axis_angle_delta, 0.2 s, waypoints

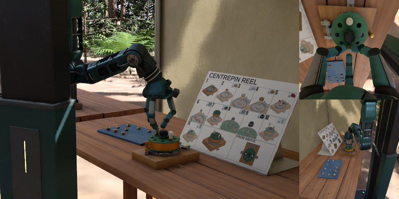R 120 -308 115, 0 0 -100, -56 83 0, 17, tips 0 -18 151, 14 8 150, -14 8 150. Base. Camera -1225 -934 477, 88 43 -18, 44 -90 1

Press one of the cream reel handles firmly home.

position: 0.0 0.0 -0.9; rotation: 0.89 0.45 0.03 0.4; gripper: 0.7; thumb: 0.0 -0.3 0.2; index: 0.4 0.3 0.3; middle: -0.4 0.3 0.3
base: 0.0 0.0 0.0
